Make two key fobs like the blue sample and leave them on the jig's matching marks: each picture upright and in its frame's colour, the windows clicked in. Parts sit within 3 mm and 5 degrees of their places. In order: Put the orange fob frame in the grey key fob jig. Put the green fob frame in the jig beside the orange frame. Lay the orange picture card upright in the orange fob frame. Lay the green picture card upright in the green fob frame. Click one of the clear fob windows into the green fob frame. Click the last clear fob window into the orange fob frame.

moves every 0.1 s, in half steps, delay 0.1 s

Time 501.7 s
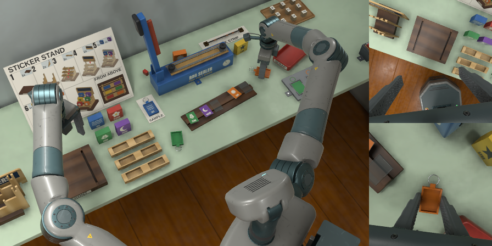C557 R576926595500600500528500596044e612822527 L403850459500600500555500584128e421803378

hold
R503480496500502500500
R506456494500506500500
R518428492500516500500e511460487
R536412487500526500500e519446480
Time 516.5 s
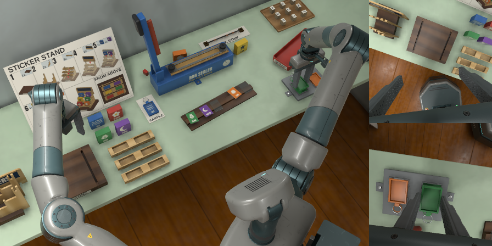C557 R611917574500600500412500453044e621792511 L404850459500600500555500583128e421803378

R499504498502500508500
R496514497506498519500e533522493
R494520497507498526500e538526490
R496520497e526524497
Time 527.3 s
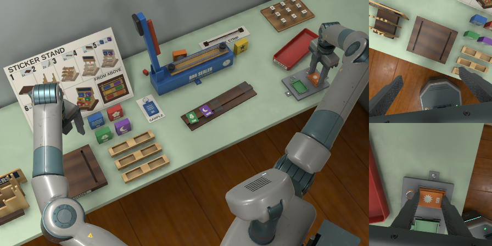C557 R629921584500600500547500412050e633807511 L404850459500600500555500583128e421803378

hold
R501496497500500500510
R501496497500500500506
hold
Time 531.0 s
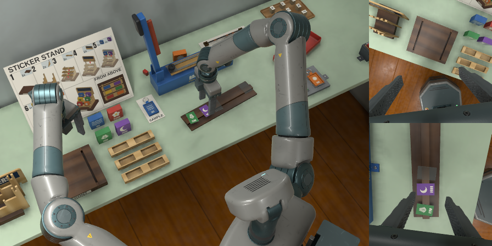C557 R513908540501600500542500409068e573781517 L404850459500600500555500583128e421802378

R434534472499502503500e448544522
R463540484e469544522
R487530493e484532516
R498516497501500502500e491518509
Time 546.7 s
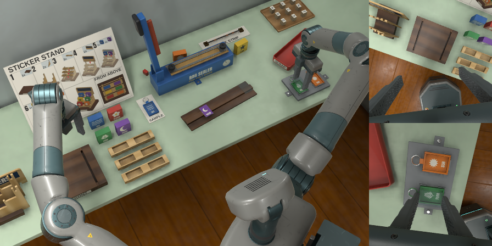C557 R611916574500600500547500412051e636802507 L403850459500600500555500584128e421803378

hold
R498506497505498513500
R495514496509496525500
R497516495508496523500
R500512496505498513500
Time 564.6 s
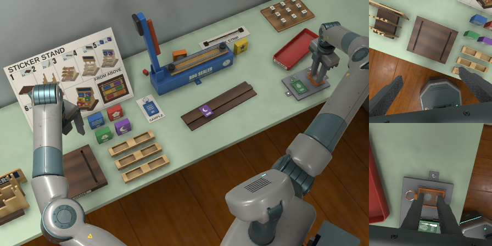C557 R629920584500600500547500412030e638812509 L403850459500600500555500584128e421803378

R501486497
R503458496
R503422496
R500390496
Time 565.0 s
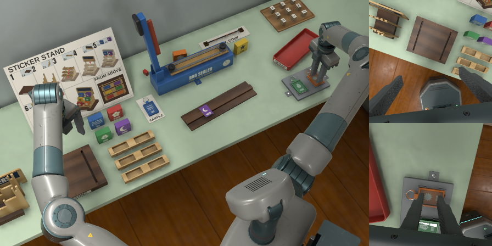C557 R629919584500600500547500412031e638810508 L404850459500600500555500583128e421803378

R500380496500500500540
R498390497500500500540
R501418497500500500540
R501452497500500500523
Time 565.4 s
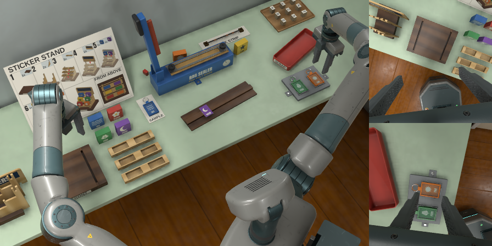C557 R629900583500600501547500412067e639801504 L403850459500600500555500584128e421803378

hold
R501494497
hold
hold
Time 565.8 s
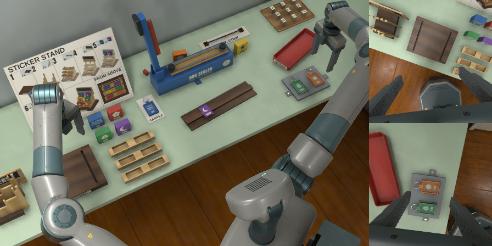C557 R629894583500600501547500412090e638798503 L404850459500600500555500584128e421803378

hold
hold
hold
hold
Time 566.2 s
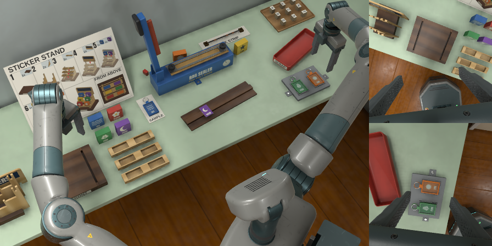C557 R629895583500600501547500412090e638798503 L403850459500600500555500583128e421803378

hold
hold
hold
hold
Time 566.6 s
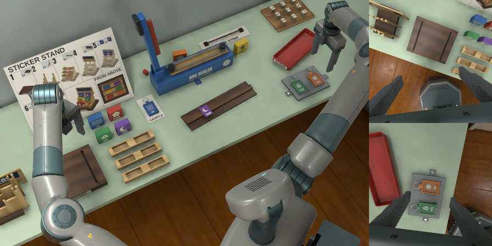C557 R629895583500600501547500412090e638798503 L404850459500600500555500583128e421803378

done
